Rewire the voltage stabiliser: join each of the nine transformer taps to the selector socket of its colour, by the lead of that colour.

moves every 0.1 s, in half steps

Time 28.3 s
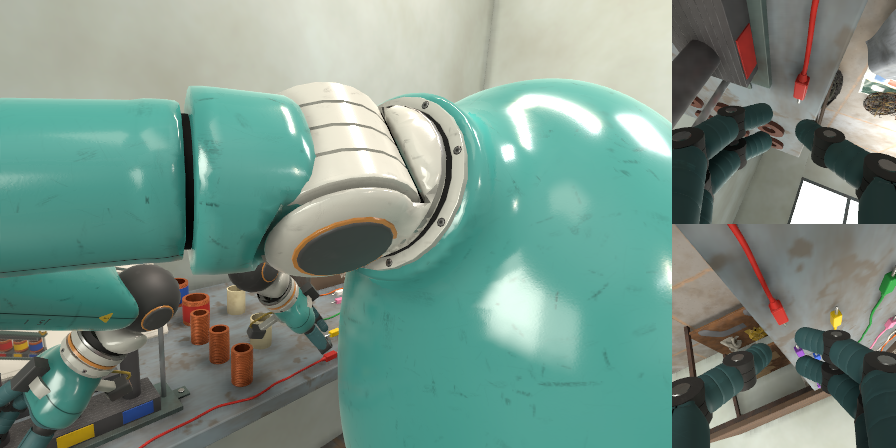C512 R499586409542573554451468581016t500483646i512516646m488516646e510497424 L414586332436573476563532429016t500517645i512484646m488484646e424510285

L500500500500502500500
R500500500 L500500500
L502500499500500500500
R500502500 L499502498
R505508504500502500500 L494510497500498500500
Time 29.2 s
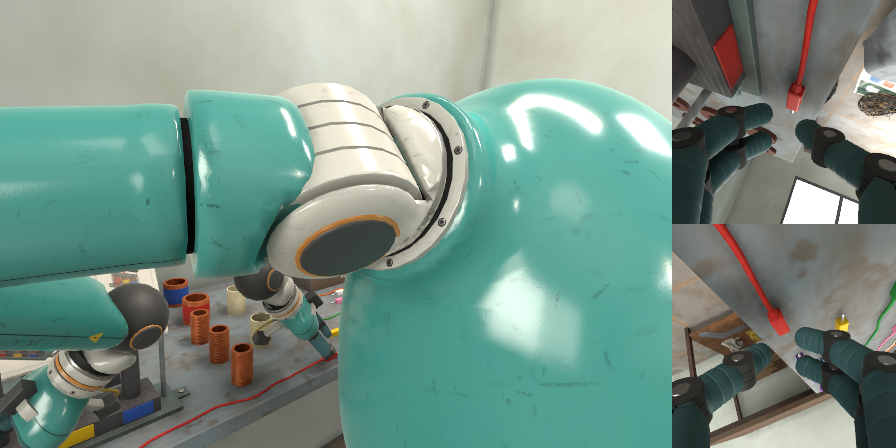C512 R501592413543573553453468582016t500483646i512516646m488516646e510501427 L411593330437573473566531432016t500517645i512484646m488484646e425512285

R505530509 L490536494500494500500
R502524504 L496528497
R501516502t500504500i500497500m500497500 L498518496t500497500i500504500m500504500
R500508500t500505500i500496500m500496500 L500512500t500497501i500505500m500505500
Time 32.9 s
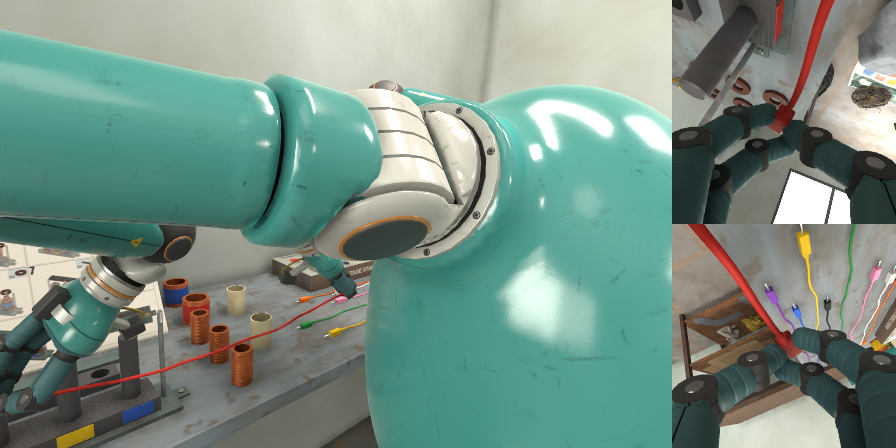C512 R511567422543573553453469582000t500493644i512514646m488499643e523482438 L419569336438573471568531434000t500508644i512487647m488501643e435497286

B500473500
B500471500
B500470500
B500468500
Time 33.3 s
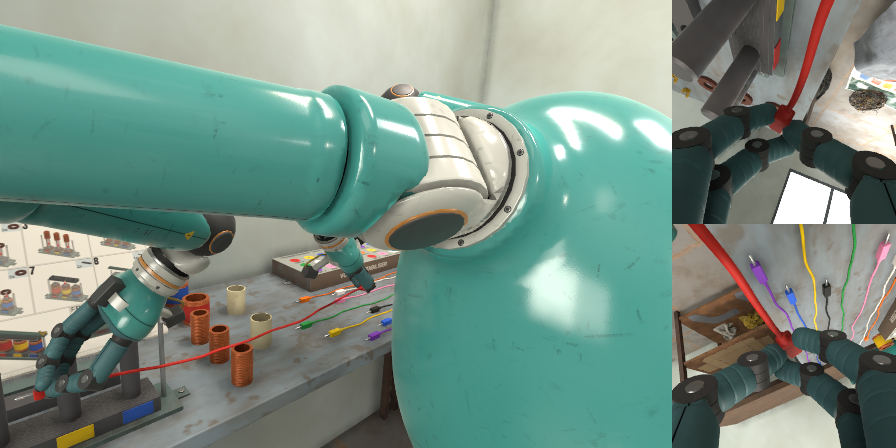C512 R520567431543573553453469582000t500493644i512514646m488499643e532482447 L428569345438573471568531434000t500508644i512487647m488501643e444497295

B500466500
B499464500
B499463500
B500462500
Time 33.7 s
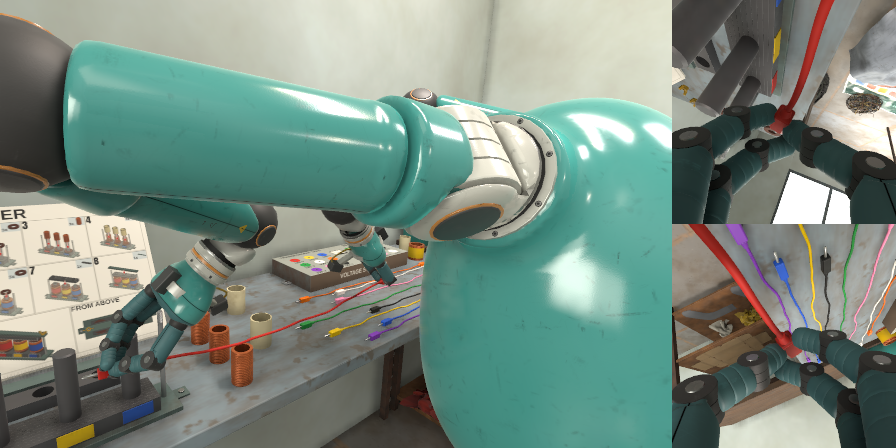C512 R532567441543573553453469582000t500493644i512514646m488499643e543482457 L440569356438573471568531434000t500508644i512487647m488501643e456497305

B500461500
B500461500
B500460500
Ri500482492 B500460500
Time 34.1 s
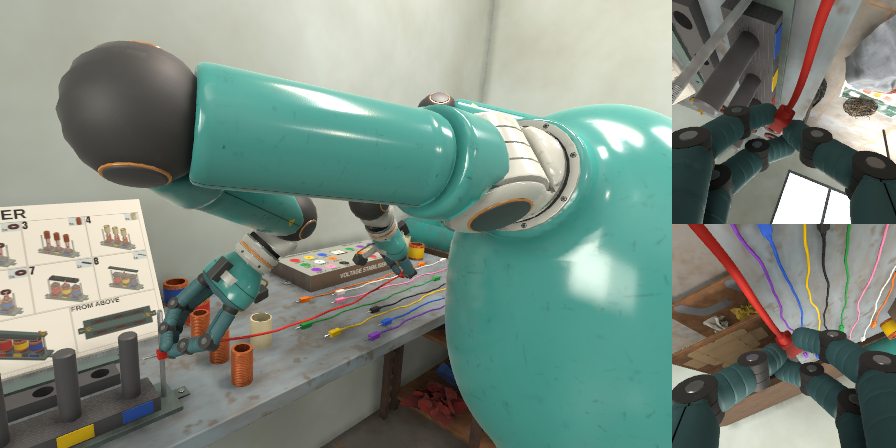C512 R544567453543573553453469582000t500493644i512514646m488499643e556482469 L453569368438573471568531434000t500508644i512487647m488501643e468497317

B500460500
B500461500
B500462500
B500462500
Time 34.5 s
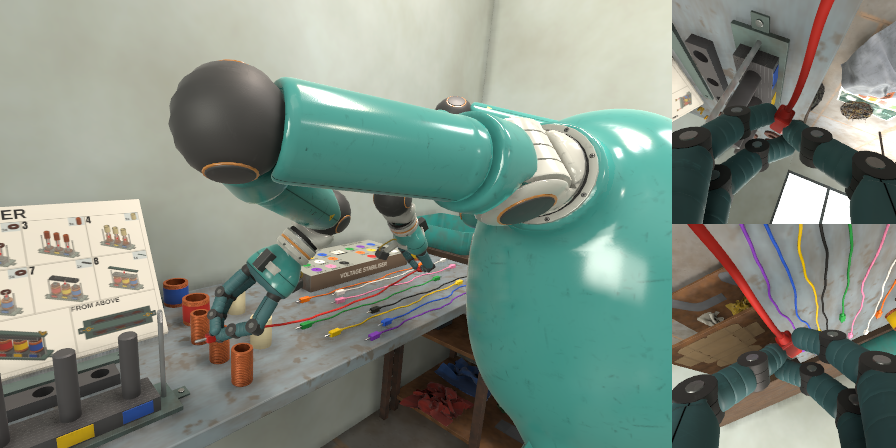C512 R556567465543573553453469582000t500493644i512513646m488499643e568482480 L465569379438573471568531434000t500508644i512487647m488501643e480497329

B500463500
B500464500
B499466500
B499467500
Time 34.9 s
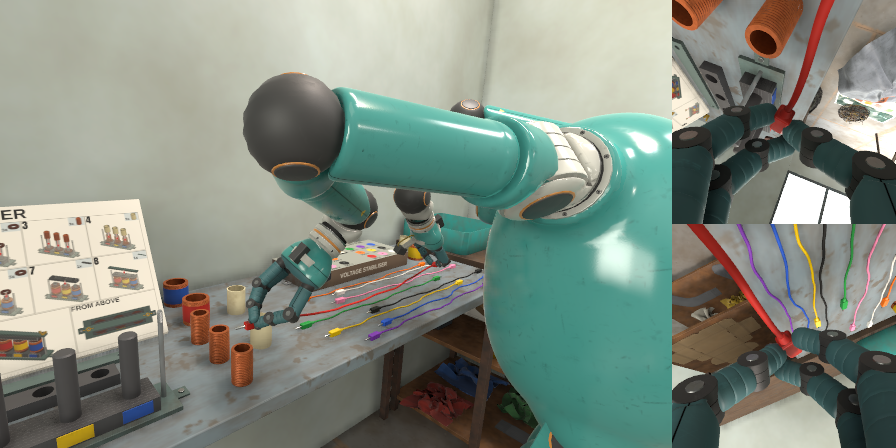C512 R568567475543573553453469582000t500493644i512513646m488499643e579482491 L476569390438573471568531434000t500508644i512487647m488501643e492497339

B500469500
B500472500
B500474500
B500476500
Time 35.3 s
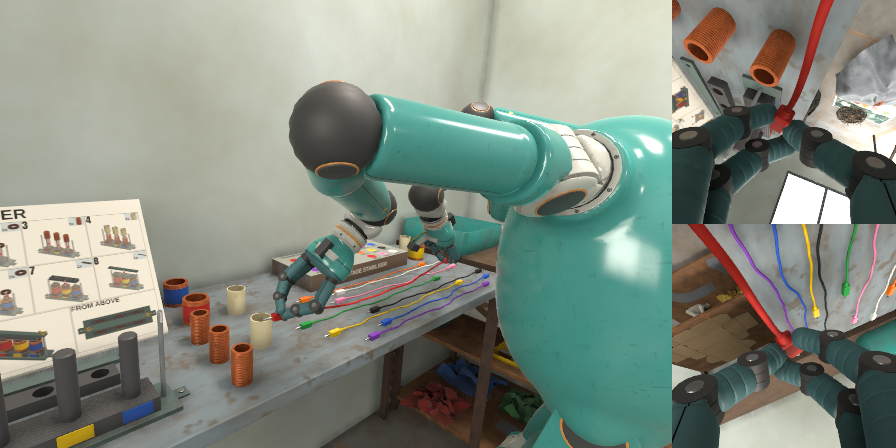C512 R576567483543573553453469582000t500493644i512513646m488499643e589482499 L485569398438573471568531434000t500508644i512487647m488501643e501497348

B500479500
B500482500
B500484500
B500486500
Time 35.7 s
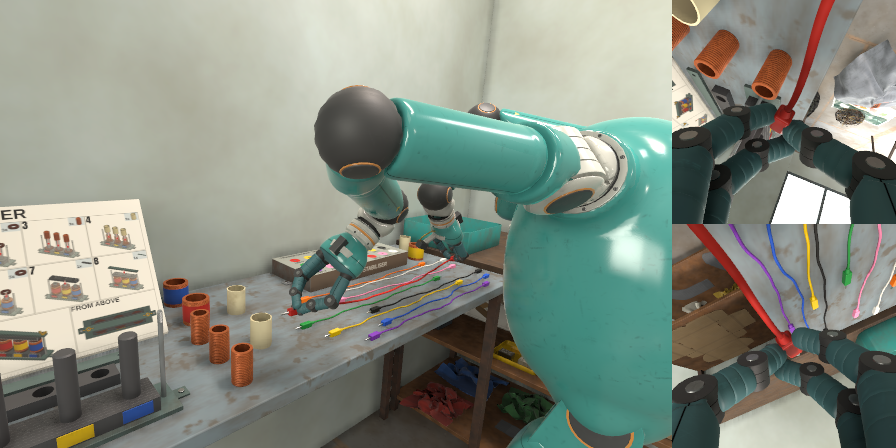C512 R582567489543573553453469582000t500493644i512513646m488499643e595482505 L490569403438573471568531434000t500508644i512487647m488501643e507497353

B500490500
B500493500
B500496500
hold
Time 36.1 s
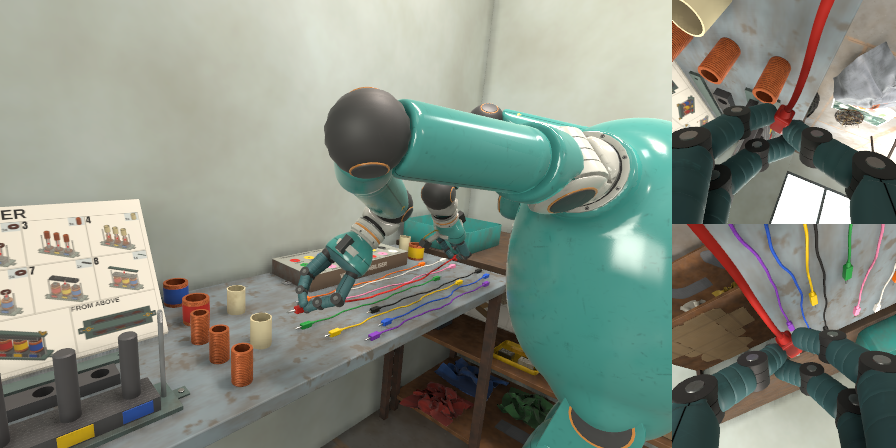C512 R584567491543573553453469582000t500493644i512513646m488499643e597482507 L492569405438573471568531434000t500508644i512487647m488501643e509497356

hold
R497490504499500503500 L498488505502500499500
R498478510497502506500t500510495 L495478512505498497500
R495472521494506514500 L488472524513492491500t500489495i500518492
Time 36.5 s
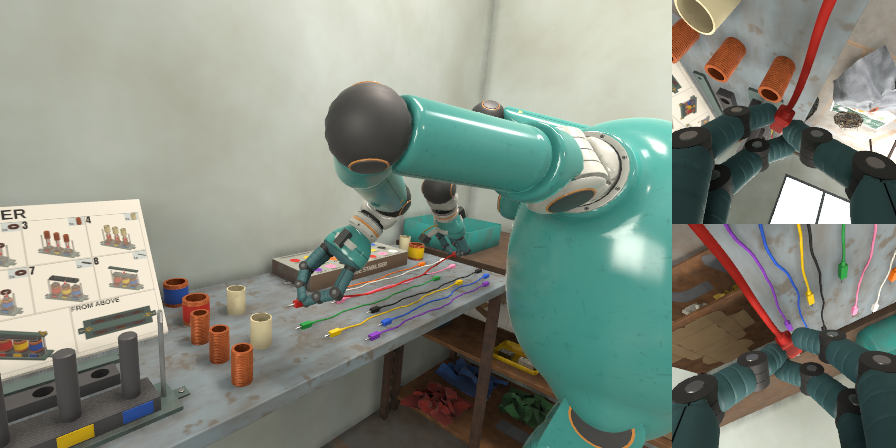C512 R584564492541575551455468583000t500493644i512513646m488499643e598480509 L492566407440575472570532436000t500508644i512487647m488501643e510495355

R492472532490510524500 L484472538522488486500
R488474538487512527500 L480472551527488483500
R487476543486512530500 L478474557528486481500
R484480547486512530500 L475478563528486481500
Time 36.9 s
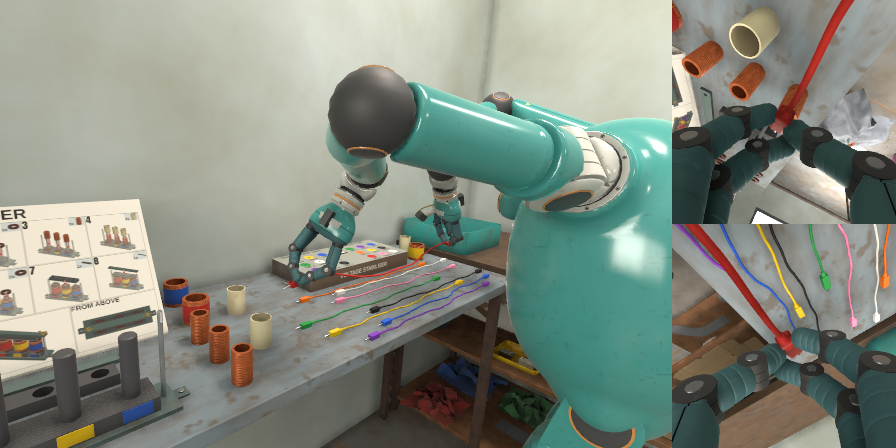C512 R581559500528587541469468590000t500493644i512513646m488499643e609473521 L487561418453587482580533450000t500508644i512488647m488502643e510492356

R484482547486512530500 L474480566529486482500
R483484550486510530500 L474484570529486482500
R482484551486510530500 L473486573529488482500t500486493i500519491m500506497
R482488551486512530500 L472488576527488483500t500488495i500518492m500504498
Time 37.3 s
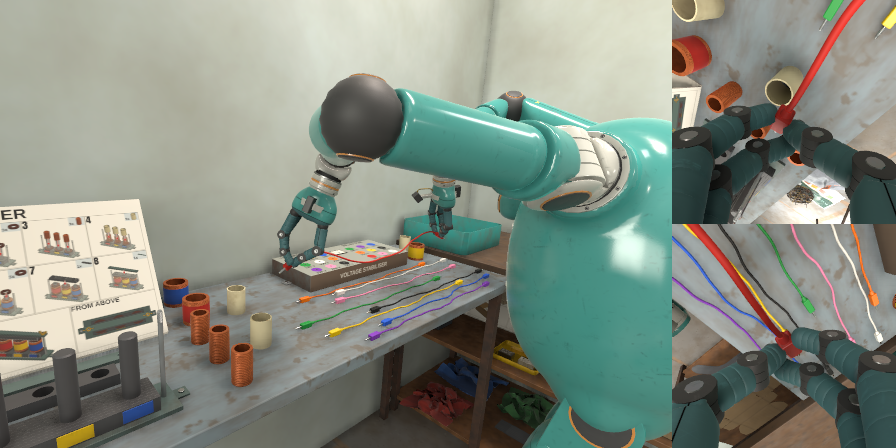C512 R576556510511595529483473595000t500493644i512513646m488499643e623470532 L482557434466594498589531466000t500508644i512488647m488502642e508493360

R482490551486512530500e567498541 L472488576526486481500t500486493i500519491m500505497
R480492551483512527500e565504538 L471492579525484480500
R479492554482512525500i500481491 L472492583525484478500t500483491i500522490m500508496
R480496551482512525500 L472496585524486476500t500479488i500525487m500510494
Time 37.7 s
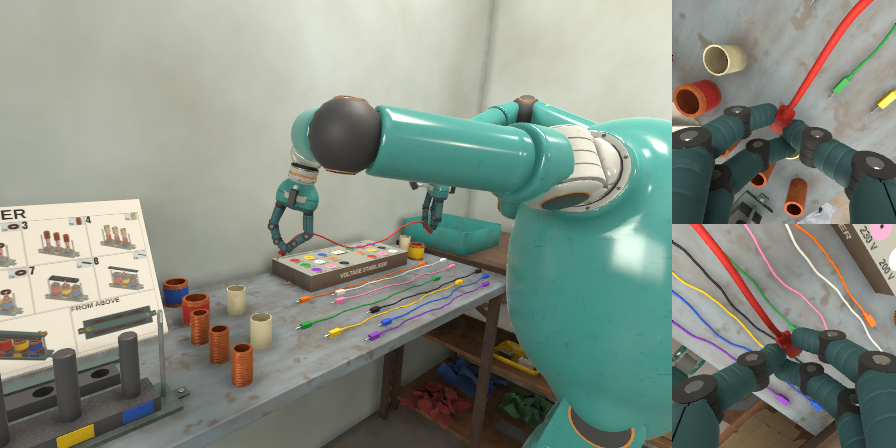C512 R571554521493598517497483599000t500493644i512513646m488499643e637471541 L476555452482598512596520481000t500508644i512488647m488502642e504498370

R476496549480514526500 L474496588524486476500t500476486i500527486m500513493
R472498546478514523500 L477498589522484477500t500474483i500530483m500515491
R470500545480514522500 L482500593519482476500t500471480i500532481m500517489
R465504541480516522500 L485504596519482476500m500516489
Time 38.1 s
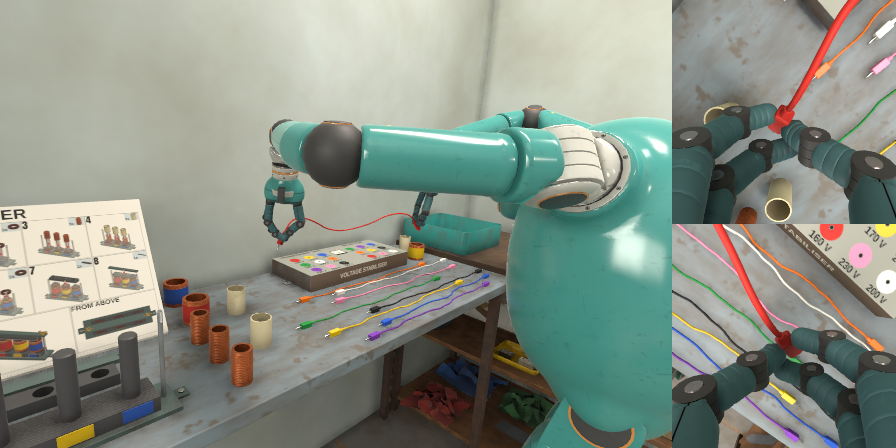C512 R565554531477597503509499600000t500493644i512513646m488499643e647477547 L472555472498597526600504495000t500506643i512487647m488505642e501504385

R462506538480516522500 L489506599519482476500t500472481i500533481
R457508539480516522500 L493508601520480478500
R453510536481516524500e505530509 L497508601521480480500
R452514532483516523500 L501512599521480480500
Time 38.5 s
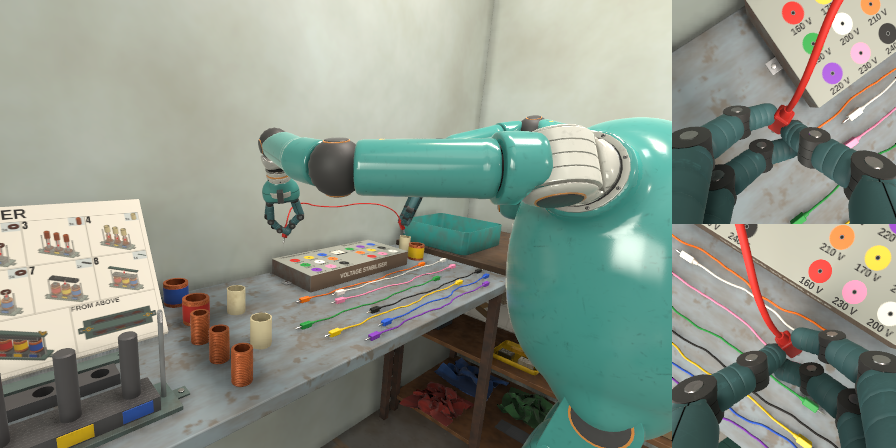C512 R554556538461592493520516597000t500493644i512513646m488499643e650484550 L471557495509591540599486509000t500506643i512487647m488505641e502509404

R450518529485516524500 L502516598522480482500
R447524528487518527500 L508524600524480485500
R447528528491518530500t500512495i500480491m500493497 L509528595526480489500
R455532526498516530500t500516492i500477488m500491495 L506532580530482493500
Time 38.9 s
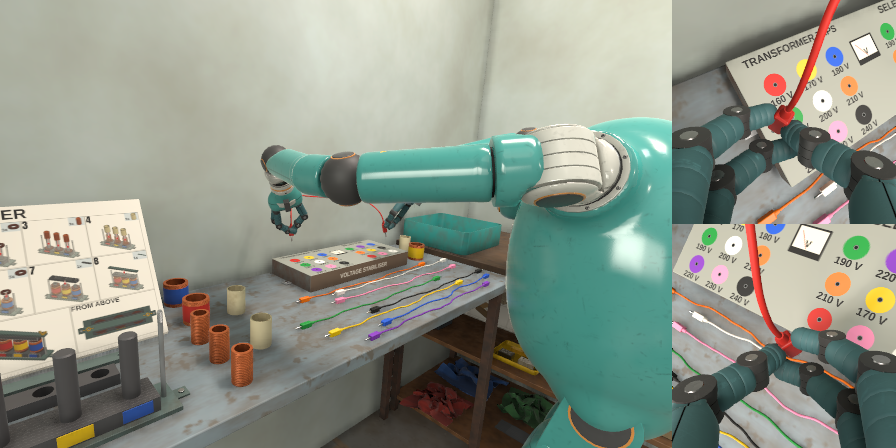C512 R543561545443582491528529592000t500492644i512513646m488499643e648493551 L473561516512581557594473520000t500506643i512487647m488505641e506515419

R465536523503512532500t500520490i500475487m500488494 L503536566532486501500
R475542518512506527500t500523487i500473485m500486492e500522504 L499542550528492510500
R484544513517502523500t500526484i500470483m500484490e496518502 L497544538524498515500
R492540506515500515500m500485490 L499542523516500514500t500477486i500530484m500512493
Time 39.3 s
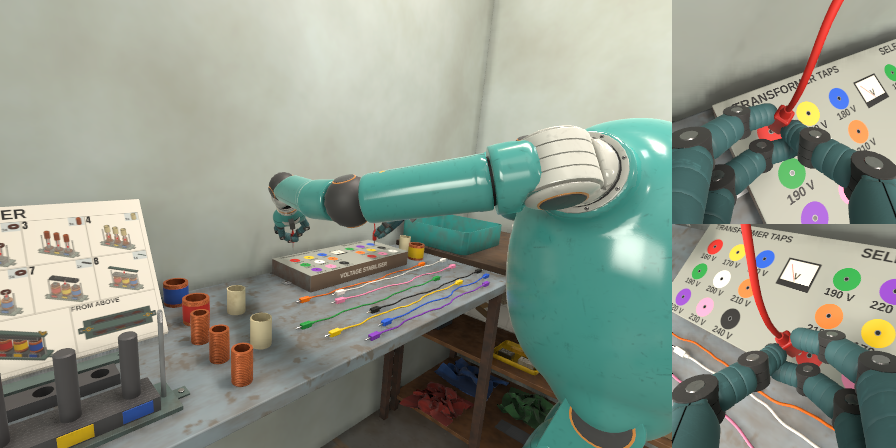C512 R538570549429570500526526593000t500493644i512513646m488496642e648499552 L473571526504569572595475519000t500506643i512487647m488505641e509525420

R497530504509500509500t500520489i500474486m500490494 L498530510509500509500t500482491i500526487m500508496
R498520501t500514493i500478489m500494496 L501520502t500487494i500522490m500504498
Rt500510496i500481491m500497498 L500510500501500502500t500490496i500519491m500502499
Lt500489495
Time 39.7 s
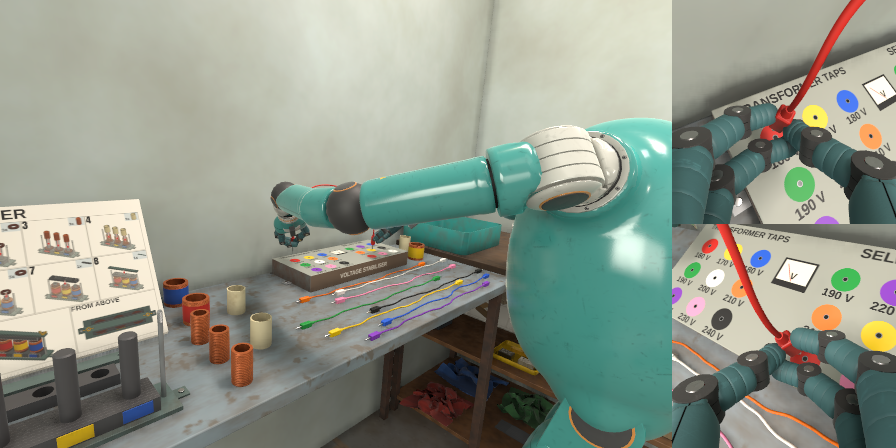C512 R537573549427568502526525593000t500492645i512512646m488498643e648503552 L473573527502567574596477518000t500508645i512488647m488503643e509528420

Rt500511495 Lt500488494
hold
hold
hold
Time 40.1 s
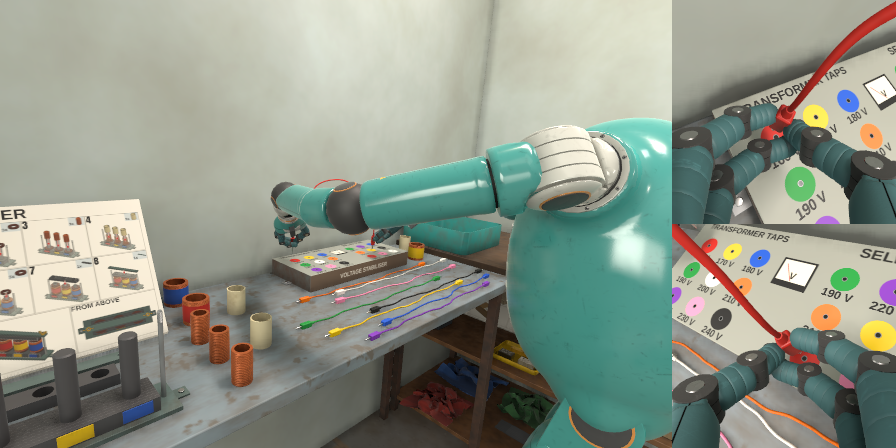C512 R537573549427568502526524593000t500492645i512512646m488498643e648503552 L473574527502568574596477518000t500508645i512488646m488503643e509528420

hold
hold
hold
hold
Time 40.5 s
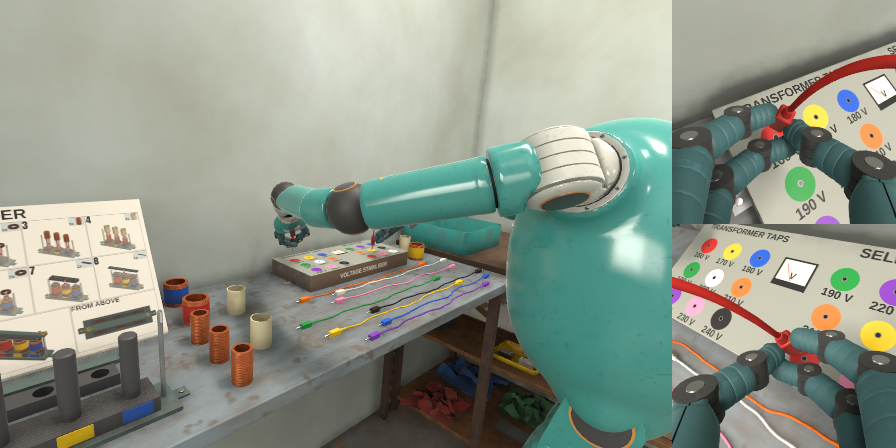C512 R537573549427568502526524593000t500492645i512512646m488498643e648503552 L473574527502568574596477518000t500508645i512488646m488503643e509528420

hold
hold
Rt500513494
hold
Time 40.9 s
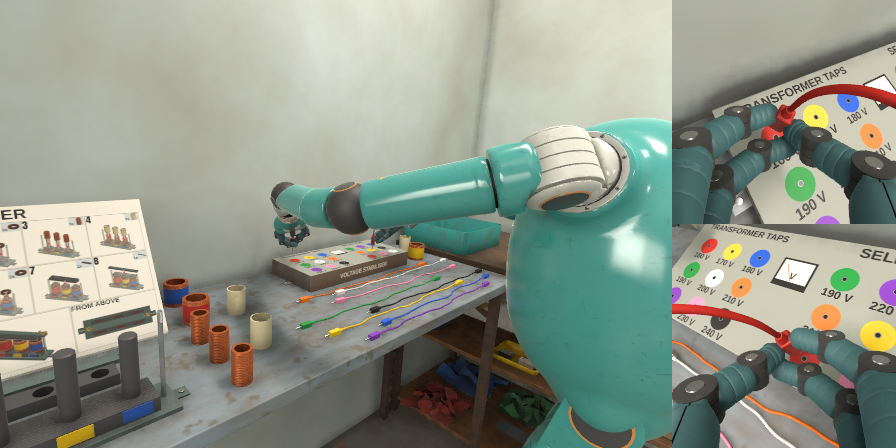C512 R537573549427568502526524593000t500492645i512512646m488498643e648503552 L473574527502568574596477518000t500508645i512488646m488503643e509528420

hold
hold
R501504502492506498500 L505506502496500497500
R500510504484514495500 L511512503495498496500
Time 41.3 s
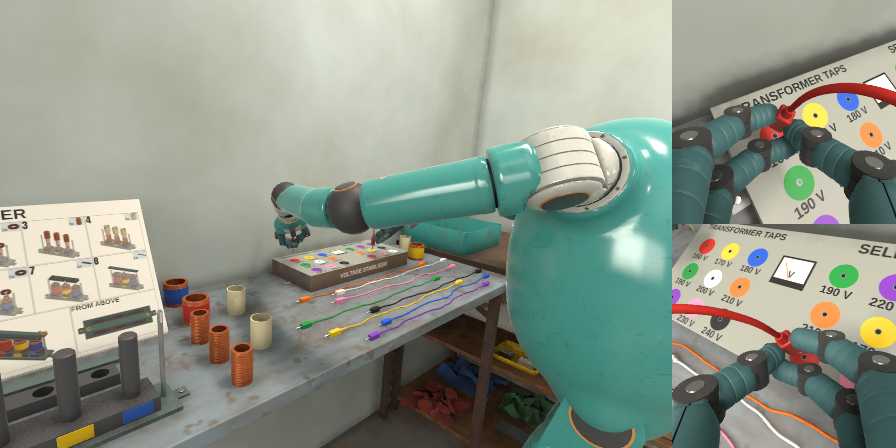C512 R537573549428569502529528592000t500492645i512512646m488498643e648503552 L473574527503569573595476519000t500508645i512488646m488503643e510528420

R500516504485512497500 L511518503496498497500
R498522501490508498500 L507524501
R500518500 L503522501499500498500
R500514500 L500516500
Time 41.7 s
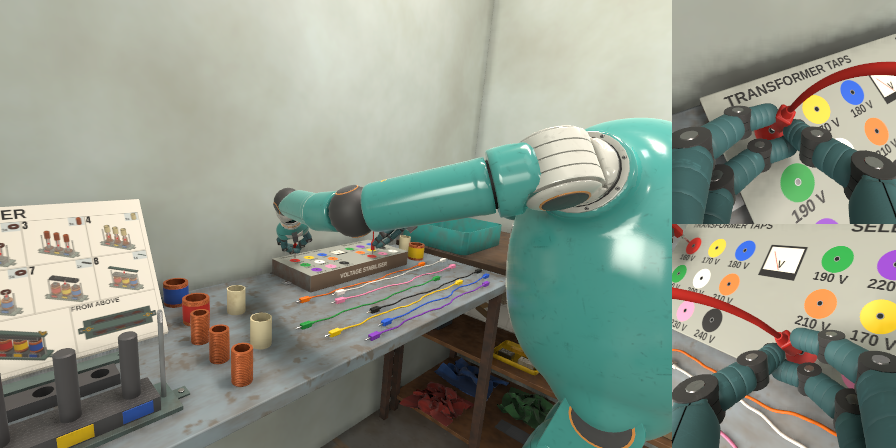C512 R537577550429570501534533588000t500492645i512512646m488498643e647505551 L475579528503570572595475520000t500508645i512488646m488503643e511530421

R500512500 L500512500
R499514498 L500514500
R500516500 L500516500
R500516500 L500516500
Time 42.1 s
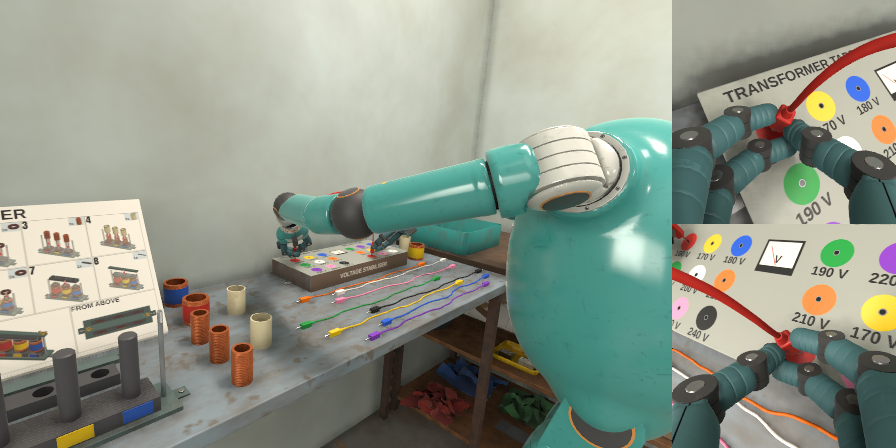C512 R537580550429570501534533588000t500492645i512512646m488498643e647507551 L475582528503569572595475520000t500508645i512488646m488503643e511531422

Rt500515493i500481491m500494497
Rt500519490i500478489m500491495 Lt500485492i500519491m500505497
R501510502t500522488i500476488m500489494 L500504500t500482490i500522490m500507496
Rt500525485i500473486m500487492 L500504500t500478488i500525488m500510494
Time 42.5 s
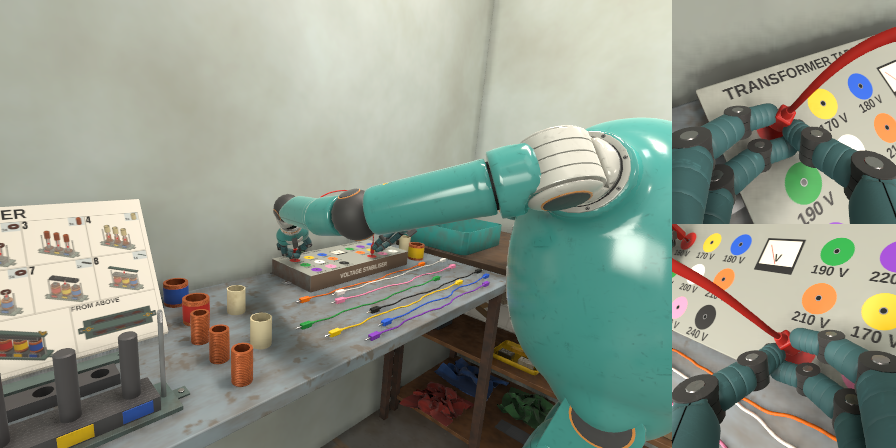C512 R537580550428570501534533588000t500492645i512512646m488496642e647508551 L475583527503569572595475520000t500508644i512488646m488503642e512532422

Rt500529481i500470483m500484489 L500504500t500474484i500529485m500514492
R500510500t500531479i500468481m500483488e495498498 L500508500t500471481i500531483m500515490
R500518500t500530480 L500516500t500470479i500532481m500516489
R500524500m500484489 L500522500i500533481
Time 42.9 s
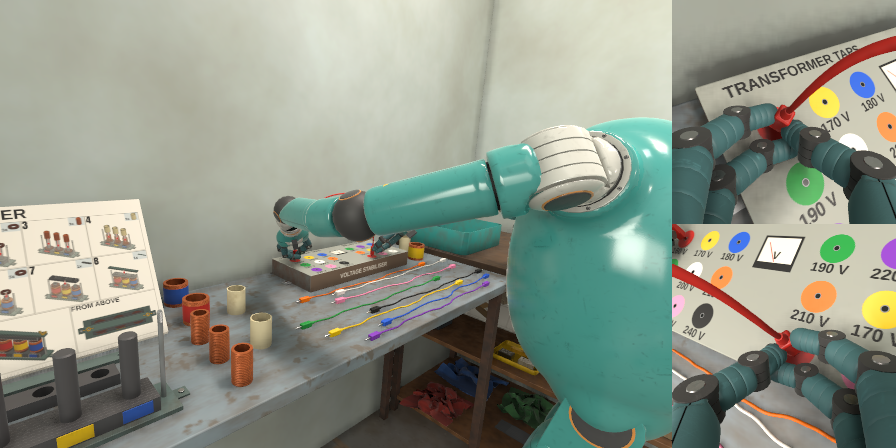C512 R537581549428569502534533588000t500493644i512512645m488495641e646508551 L475584527503569572595475520000t500506643i512488646m488505641e512532423

R503530501 L500526500t500471480
R503532501 L498528501
R501534502t500532477i500471486 L498530501
L499524498t500470479i500531484
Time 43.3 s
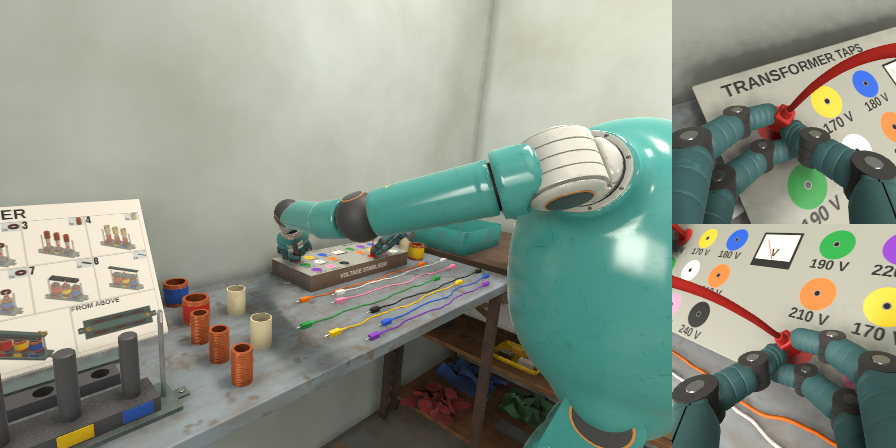C512 R537583549427569502533533588000t500494644i512512645m488495641e646510551 L475585528503568573595475520000t500506643i512488646m488505641e513533424

R503528501 L499526498
R503530501
hold
hold
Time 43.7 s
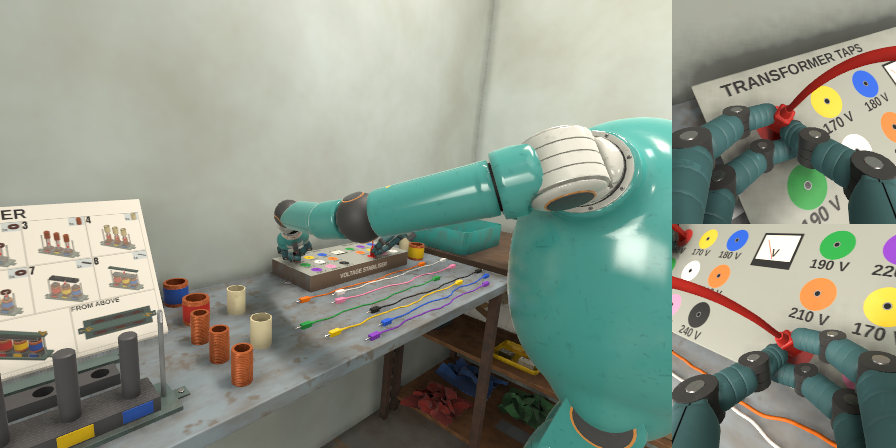C512 R537583549427568502533533588000t500494643i512513646m488495641e646511551 L475585528502568573595475520000t500506643i512487646m488505641e513533424

R503520501 L499518498
R503512501 L499510498
R503506501 L499504498
R503502501 L498500496
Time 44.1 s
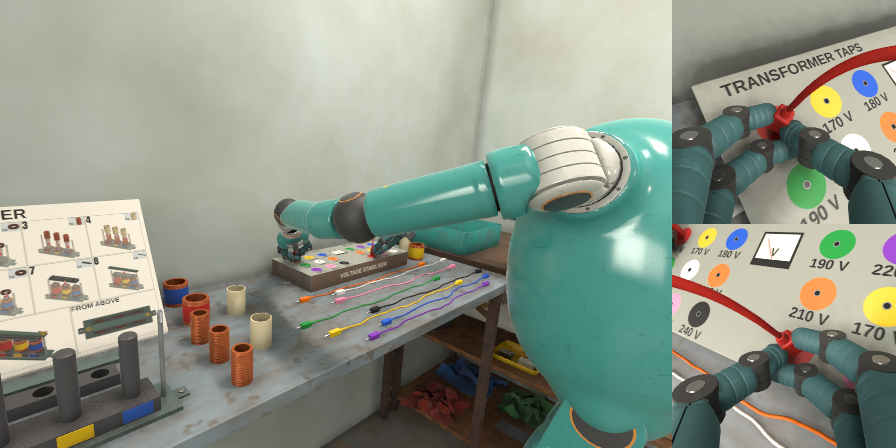C512 R537583549428570502534533588000t500494643i512513646m488495641e646510551 L475585528503569572595475520000t500506643i512487647m488505641e512533423

R503498501 L496496497
R503496501 L497494499
hold
hold
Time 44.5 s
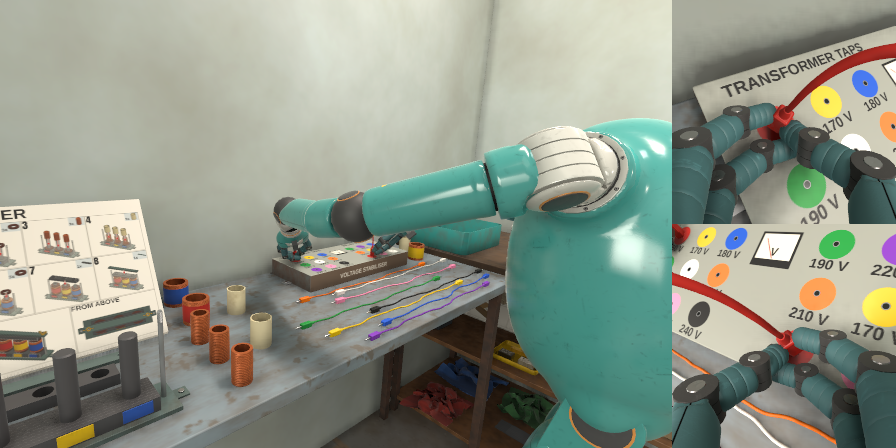C512 R537582549429570501534533588000t500495643i512514647m488495641e646509551 L475584528503570572595475520000t500506643i512487647m488505641e512533423

L499496498
Rt500530478i500469483
Li500533482
hold
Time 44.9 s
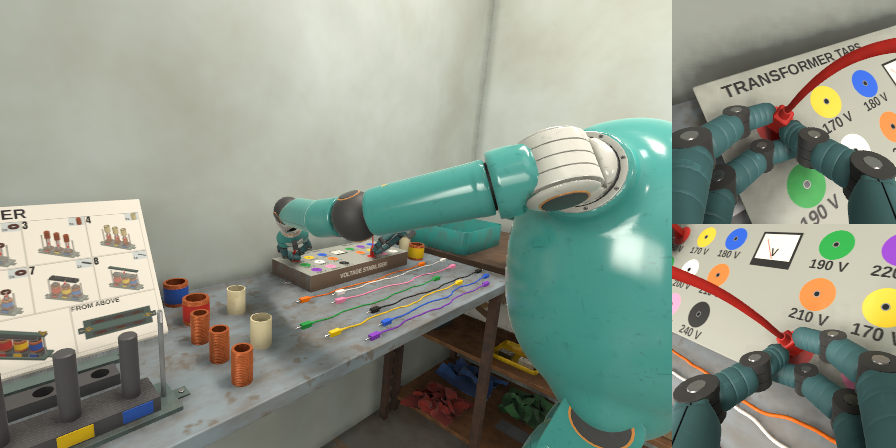C512 R537582550429570502534533588000t500495643i512514647m488495641e646509551 L475584528503570572595475520000t500505643i512487647m488505641e512532423

hold
hold
hold
hold
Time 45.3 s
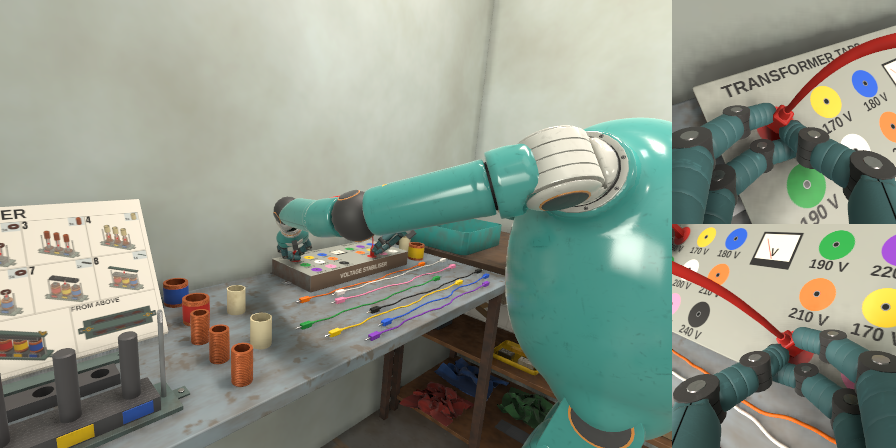C512 R537582550429570501534533588000t500495643i512514647m488495641e646509551 L475584528503570572595475520000t500505643i512487647m488505641e512532423

hold
hold
hold
Rt500529479i500468482
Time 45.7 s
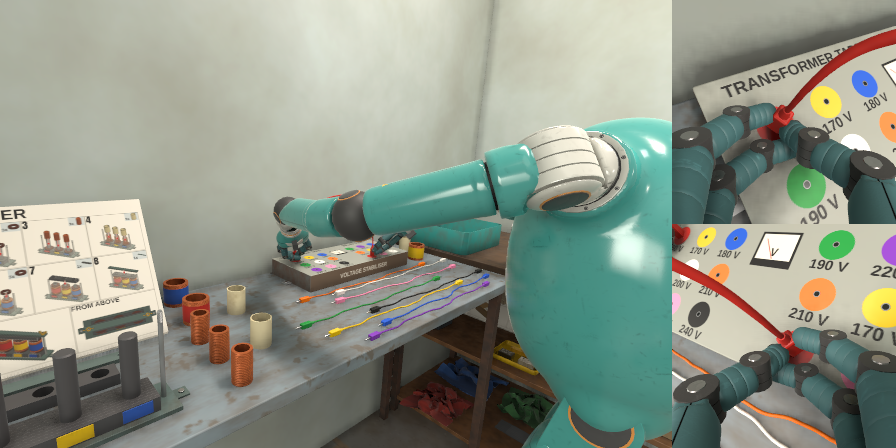C512 R537582550429570501534533588000t500495643i512514647m488495641e646509551 L475584528503570572595475520000t500505643i512487647m488505641e512532423

hold
hold
hold
hold
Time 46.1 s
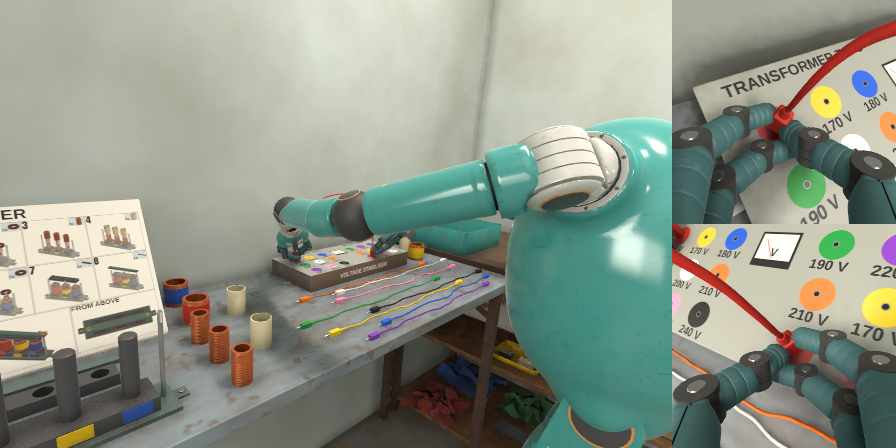C512 R537582550429570501534533588000t500495643i512514647m488495641e646509551 L475584528503570572595475520000t500505643i512487647m488505641e512532423

hold
hold
hold
hold
